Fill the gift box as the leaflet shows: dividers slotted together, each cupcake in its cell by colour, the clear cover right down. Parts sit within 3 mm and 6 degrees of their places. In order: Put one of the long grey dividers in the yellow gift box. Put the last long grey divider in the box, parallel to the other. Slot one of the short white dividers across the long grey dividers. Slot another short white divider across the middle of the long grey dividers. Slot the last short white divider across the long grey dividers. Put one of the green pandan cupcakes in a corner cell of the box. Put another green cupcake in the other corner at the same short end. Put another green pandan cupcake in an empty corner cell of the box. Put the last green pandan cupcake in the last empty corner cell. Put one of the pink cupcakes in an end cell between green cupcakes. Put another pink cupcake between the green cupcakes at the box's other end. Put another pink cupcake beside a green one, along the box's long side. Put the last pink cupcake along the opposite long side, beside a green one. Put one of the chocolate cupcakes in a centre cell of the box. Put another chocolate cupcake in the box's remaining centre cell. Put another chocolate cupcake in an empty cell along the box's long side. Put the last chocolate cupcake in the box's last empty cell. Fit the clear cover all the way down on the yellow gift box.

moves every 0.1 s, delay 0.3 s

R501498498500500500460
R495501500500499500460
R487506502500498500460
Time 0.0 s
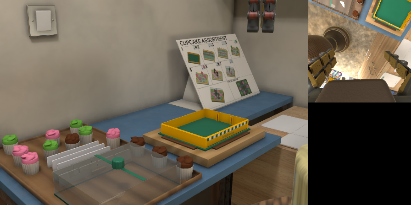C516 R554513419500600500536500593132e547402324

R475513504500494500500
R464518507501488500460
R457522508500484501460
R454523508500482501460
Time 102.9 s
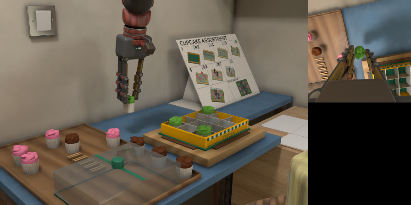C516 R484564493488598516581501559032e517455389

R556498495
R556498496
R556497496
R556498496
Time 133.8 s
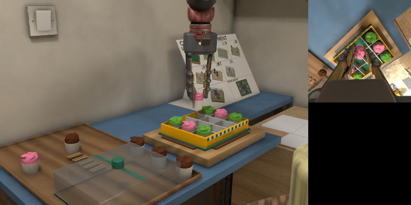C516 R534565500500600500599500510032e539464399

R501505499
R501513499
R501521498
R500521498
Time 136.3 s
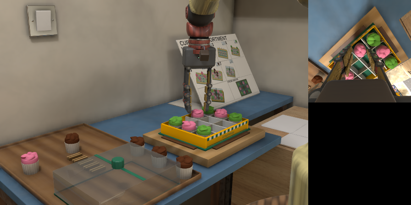C516 R533574499500600500599500510044e538468400

R456495472500504500500
R457497472499505501500
R457497472499505501500
R456497472500504501500
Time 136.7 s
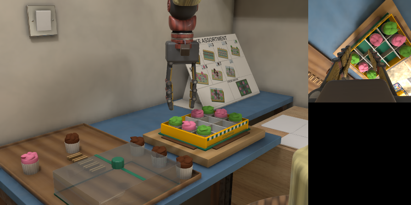C516 R518570490500600501600500506052e531458394

R456497472500504500500
R456498471499505500500
R456498472499505501500
R456498472500504501500
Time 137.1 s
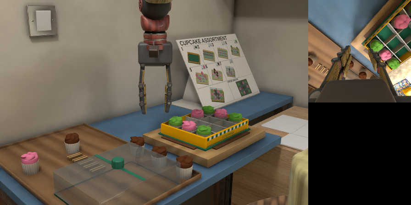C516 R498569478500600501600500499052e521451387

R456498472500504500500
R456498471500505500500
R456497472500505501500
R457498472500504501500
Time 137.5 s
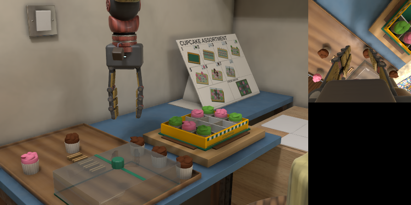C516 R479569467500600500600500492052e512447381

R457498472500504501500
R456498472499505501500
R456498472499505501500
R457499473500504500500
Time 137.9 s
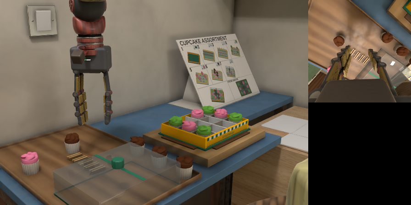C516 R459569455500600501599500485052e502446375

R459500474500504500500
R464502477500504501500
R471504481
R480505486500501501500
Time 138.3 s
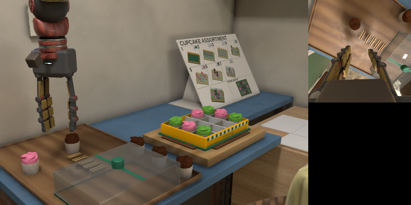C516 R442569444500600500598500479052e492446369

R489505491
R496502496
hold
hold
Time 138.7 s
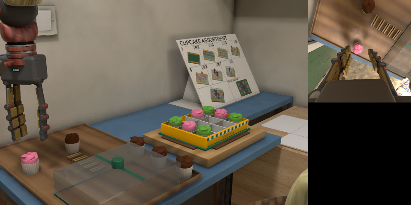C516 R426572435500600500597500474052e485449366

hold
R500506498
R500513498
R501519498
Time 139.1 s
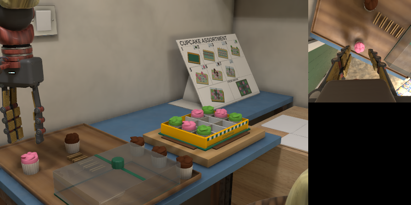C516 R425573434500600500597500474052e485449366

R501520499
R501517499
R501512499
hold
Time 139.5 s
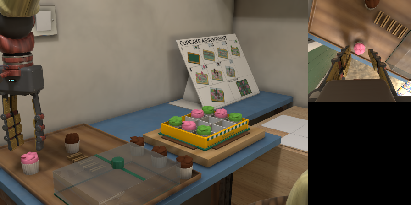C516 R425578434500600500597500474052e483452367

R501500498
hold
R500498498500500500478
hold
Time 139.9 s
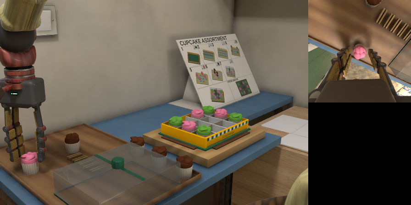C516 R425585434500600500597500474052e482456368

hold
R501498499
hold
hold
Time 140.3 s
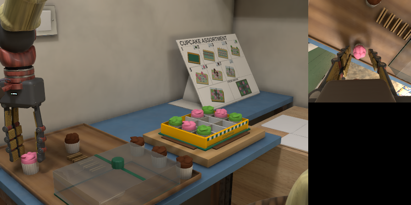C516 R425585434500600500597500474051e482456368

hold
hold
hold
hold
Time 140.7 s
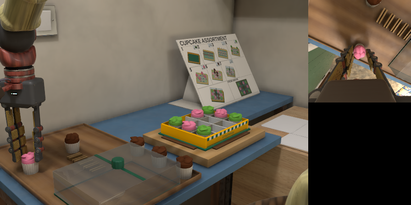C516 R425585434500600500597500474036e482456368

hold
R501489499
R503478500
R510464502
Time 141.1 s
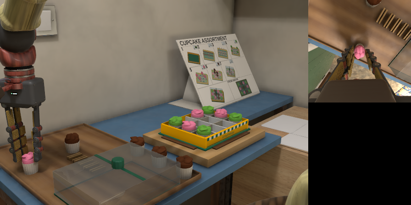C516 R425585434500600500597500474033e482456368

R520458504
R533461509
R543470512
R549480515499501499500
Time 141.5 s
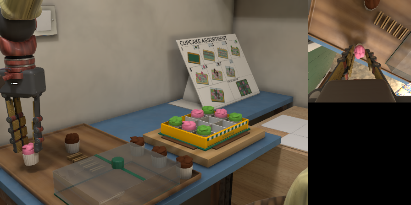C516 R427577435499600500597501474032e485450366

R551487516
R553493515500501499500
R554496515
R554497515500501500500
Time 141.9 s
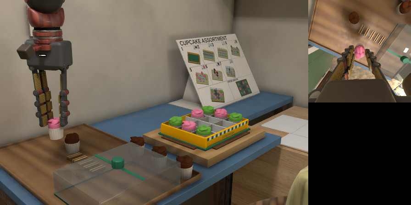C516 R444563440499600500597501474032e496440366

R553498515
R553498516500501499500
R553498516
R553498515
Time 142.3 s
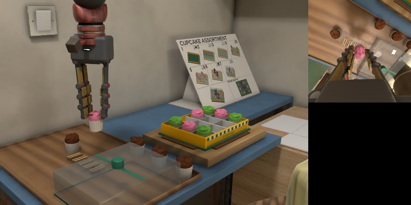C516 R467562447499600500596501473032e508436368

R553498515501501499500
R553498515
R553498515500501500500
R553498516500501500500
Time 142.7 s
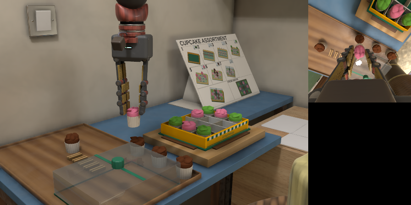C516 R490562455499600499596501472032e519435372

R553498516
R553499515
R551499515500501499500
R546500513
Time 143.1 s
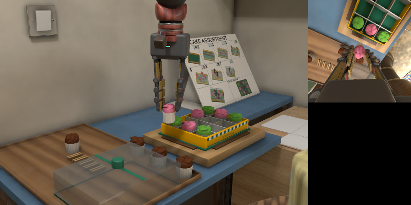C516 R513562462499600500595501470032e530436376

R538501511
R526503507
R516503503
R508502500
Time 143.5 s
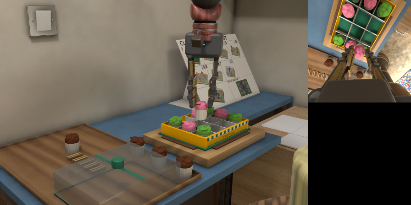C516 R532562469499600499595501469032e540439380

hold
hold
hold
hold
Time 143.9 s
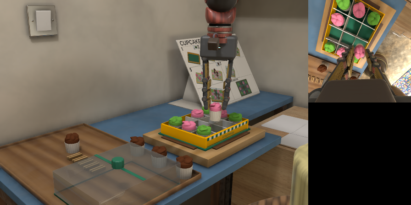C516 R543565472499600499595500469032e544441382

R500506498
R500514497
R500520497
R500521499
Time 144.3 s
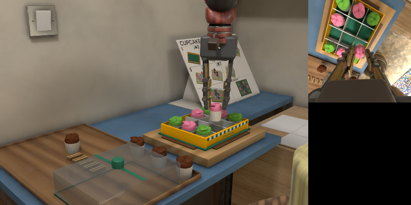C516 R543565472500600500595500469032e543441382

R500518499
R500512499
R501508498
R501505498
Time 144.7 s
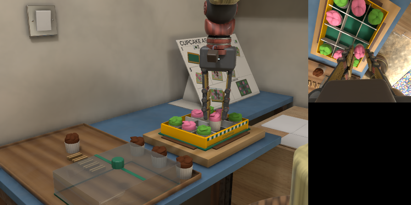C516 R543573472500600499595500469032e543445385

R501502498
hold
hold
R500499499500500500511
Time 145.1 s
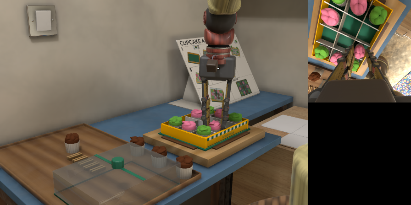C516 R543578472500600499595500469032e543448386

hold
hold
hold
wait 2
R501498498
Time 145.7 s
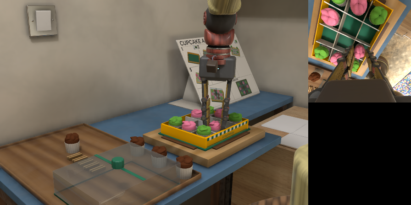C516 R543578472500600500595500469033e543448386

hold
hold
hold
hold
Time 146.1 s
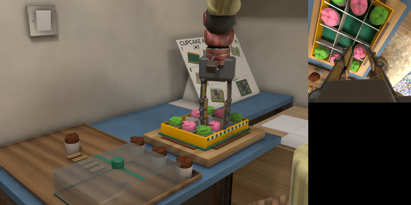C516 R542578472500600500595500469043e543448386

R500491499
R499485498
R494481497
R487483495500500500508
R473486493
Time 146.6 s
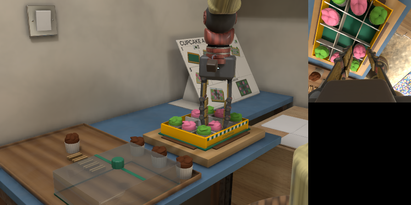C516 R542577472500600500595500469043e543447386

R460490490
R453493487
R451495487
R452497487
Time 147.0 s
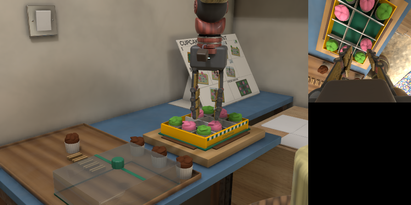C516 R536571470500600500595500469044e540443383

R452498488
R453499488
R454500488
R461502489
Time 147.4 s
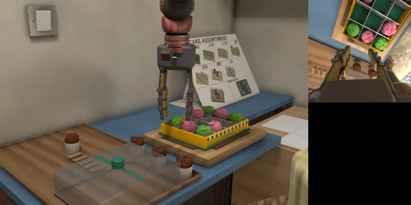C516 R515570465500600500595500469051e530441380

R468503492
R479505494
R488505496
R496503497
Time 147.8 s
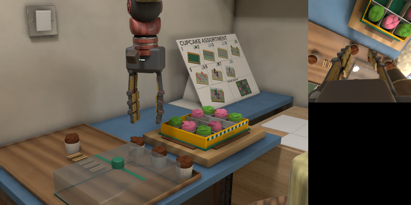C516 R493571460500600500595500469051e520441378

hold
hold
R500497499
hold
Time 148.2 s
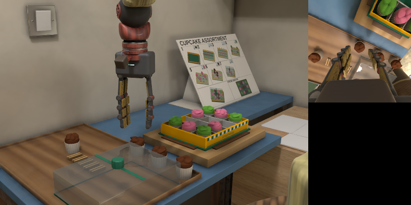C516 R488573459500600500595500469051e516443378

hold
hold
R500498500
hold
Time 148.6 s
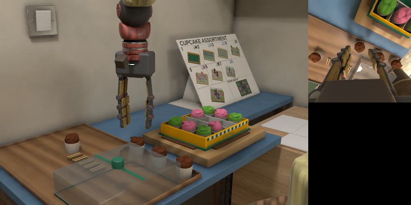C516 R488573459500600500595500469051e516443378

hold
hold
R501505498
R501512498
R501519499
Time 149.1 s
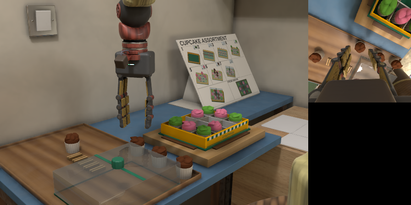C516 R488573460500600500595500469051e516443378

R501520500
R501517499
R501511498
R501505497
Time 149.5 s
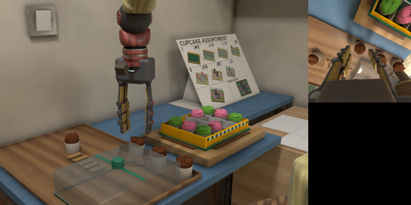C516 R488578460500600500595500469051e516446380

hold
hold
R500498499501500500479
hold
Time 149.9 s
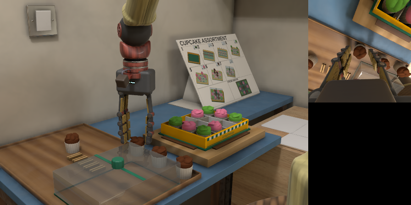C516 R488585460500600499595500469051e515450382

hold
hold
hold
hold
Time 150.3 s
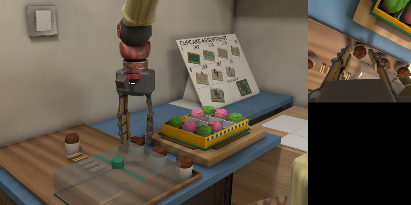C516 R488585460500600500595500469051e515449382

hold
hold
hold
hold
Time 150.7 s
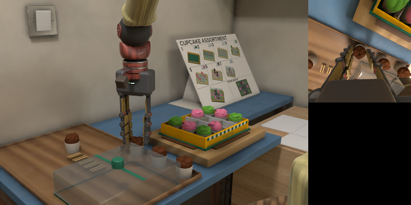C516 R488585460500600500595500469038e515449382

hold
R501498499500500500496
hold
hold
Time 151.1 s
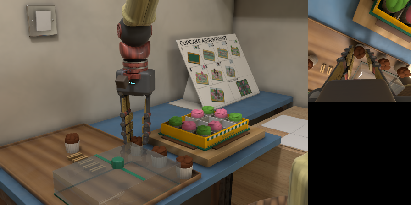C516 R488585460500600500595500469034e515449382

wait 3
R501488499
R502477499
R507463503
R516457505
